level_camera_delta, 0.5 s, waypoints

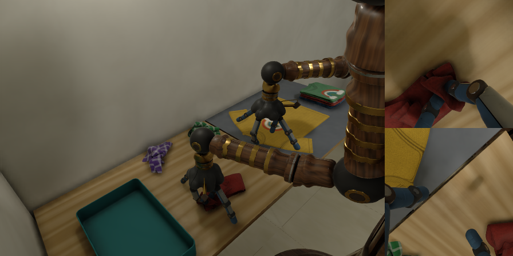R 259 654 863, -1 100 1, -75 0 -66, 89, tips 0 -54 179, 146 0 158, 0 54 179, -144 0 160. L -5 759 621, 0 100 0, -74 0 -68, 2, tips 0 4 178, 131 0 168, 0 -18 177, -132 0 169. Base. Camera 778, -4 57 82, 100 8 0

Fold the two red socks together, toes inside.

R500500500500500498500t500500500i500500500m500500500r497500497 L501496501500499500498t500471477i485500508m500541469r510500506 B500500500
